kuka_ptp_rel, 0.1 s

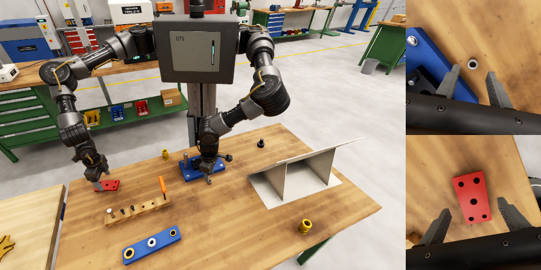R joints 78 44 -120 82 -51 -3 30, 504 -406 901, 0 0 -100, -99 -15 0, 79. L joints 82 6 -125 94 -55 -11 -110, 441 87 916, 0 1 -100, 95 -31 0, 45. Torso joints 925. Base. Camera 987 121 1624, -76 -8 -64, -10 100 -1

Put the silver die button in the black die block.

R: PTP_REL {A1 -0.01, A2 -0.06, A3 0.00, A4 -0.09, A5 -0.02, A6 0.05, A7 -0.01}
L: PTP_REL {A1 -0.20, A2 -0.05, A3 -0.10, A4 -0.45, A5 0.19, A6 0.08, A7 -0.34}
